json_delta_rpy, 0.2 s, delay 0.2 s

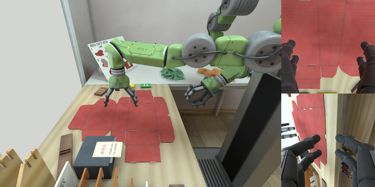R 278 -41 855, 77 1 -64, -64 -1 -77, 30, tips 18 -23 146, 18 23 146, -18 23 146, -18 -23 146. L 626 -9 865, 0 0 -100, 100 0 0, 126, tips 18 74 147, 18 -74 147, -18 -74 147, -18 74 147. Base. Camera 528 568 1258, 0 -86 -51, -100 0 -1

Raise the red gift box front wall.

{"right": {"grip": 0.24}}
